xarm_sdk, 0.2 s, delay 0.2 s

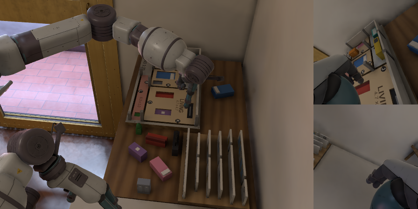R 651 -74 250, 0 -1 -100, 100 -5 0, 119, tips 21 -14 152, 30 130 154, 6 130 155. L 716 601 93, -17 -9 -98, 48 -88 0, 71, tips 22 5 153, 21 -121 155, 9 -54 92. Base. Camera 947 -425 1042, -23 68 -70, 95 33 0
right.set_servo_cartesian([650.8, -74.1, 249.9, 179.7, 0.4, 87.0])
right.set_gripper_position(850)
right.move_thumb(21.3, -13.6, 151.9)
right.move_index(29.9, 129.6, 153.6)
right.move_middle(5.7, 130.2, 154.5)
left.set_servo_cartesian([716.4, 601.2, 92.9, 179.9, 11.0, 28.5])
left.set_gripper_position(510)
left.move_thumb(21.7, 4.5, 153.0)
left.move_index(20.9, -120.6, 154.6)
left.move_middle(8.9, -53.9, 92.3)
base.move(0.0, 0.0, 0.0)

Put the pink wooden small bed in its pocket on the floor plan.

right.set_servo_cartesian([651.2, -74.2, 249.8, 179.7, 0.3, 87.0])
left.set_servo_cartesian([720.3, 497.0, 85.3, 179.9, 17.1, 36.4])
left.set_gripper_position(514)
left.move_thumb(21.6, 4.6, 152.9)
left.move_middle(8.9, -53.9, 92.4)
base.move(0.0, 0.1, 0.0)
